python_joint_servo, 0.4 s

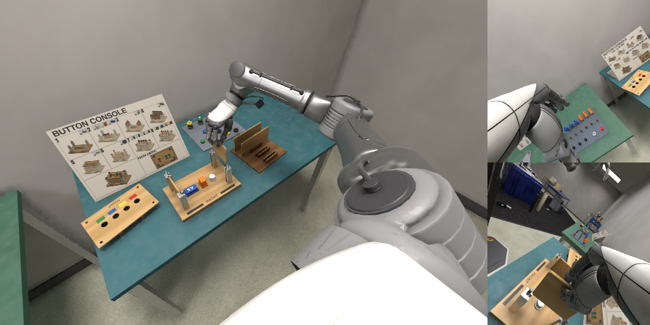R joints 42 60 -31 86 113 -82 -72, 621 -329 1008, 3 16 -99, -10 98 16, 1, tips 18 44 131, 24 62 134, 5 61 133, -11 43 71. L joints -13 88 69 123 102 -105 30, 367 530 1380, 0 0 -100, -100 0 0, 104, tips 9 10 133, 25 -112 135, 7 -113 135, -11 -113 131. Torso joints 814. Base. Head -38 47. Camera 117 -49 1513, 53 -42 -73, -62 -79 0
right.servo_j([0.737, 1.047, -0.539, 1.509, 1.973, -1.428, -1.254])
right.gripper.move(0.001)
right.move_thumb(0.018, 0.044, 0.131)
right.move_index(0.024, 0.062, 0.134)
right.move_middle(0.005, 0.061, 0.133)
right.move_ring(-0.011, 0.043, 0.071)
left.servo_j([-0.233, 1.531, 1.200, 2.148, 1.777, -1.833, 0.528])
left.gripper.move(0.104)
left.move_thumb(0.009, 0.010, 0.133)
left.move_index(0.025, -0.112, 0.135)
left.move_middle(0.007, -0.113, 0.135)
left.move_ring(-0.011, -0.113, 0.131)
torso.move(0.814)
base.move(0.000, 0.000, 0.000)
head.move(-0.665, 0.821)

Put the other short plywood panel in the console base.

right.servo_j([0.730, 1.034, -0.545, 1.494, 1.962, -1.422, -1.269])
right.gripper.move(0.000)
right.move_thumb(0.020, 0.056, 0.127)
right.move_index(0.023, 0.056, 0.132)
right.move_middle(0.005, 0.056, 0.131)
right.move_ring(-0.011, 0.044, 0.071)
head.move(-0.662, 0.821)
